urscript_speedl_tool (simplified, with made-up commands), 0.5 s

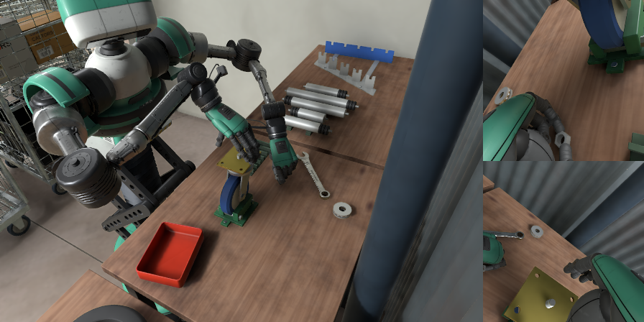R -44 567 722, -1 100 0, 86 1 -51, 96, tips 15 -12 123, 21 105 124, 4 106 125, -13 106 122, -28 104 103. L 76 776 821, 0 100 1, -24 -1 97, 6, tips 17 -32 107, 18 -61 108, 6 -45 63, -10 -43 56, -22 -42 50. Base. Camera 772, -4 64 76, 100 6 0

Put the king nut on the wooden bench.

right: speedl(in_tool([0.002, 0.004, 0.059, 0.00, 0.00, 0.02]), a=5)
right: rq_move(0)
right: set_thumb([0.000, 0.001, -0.001])
right: set_index([0.000, 0.000, 0.000])
right: set_middle([0.000, 0.001, 0.000])
right: set_ring([0.000, 0.000, 0.000])
right: set_little([0.000, 0.000, 0.000])
left: speedl(in_tool([0.001, 0.001, -0.032, 0.00, 0.00, 0.00]), a=5)
left: rq_move(217)
left: set_thumb([0.000, 0.016, 0.002])
left: set_index([-0.002, -0.018, 0.002])
left: set_middle([0.000, 0.000, 0.000])
left: set_ring([0.000, 0.000, 0.000])
left: set_little([0.000, 0.000, 0.000])
set_base([0.000, 0.000, 0.000])
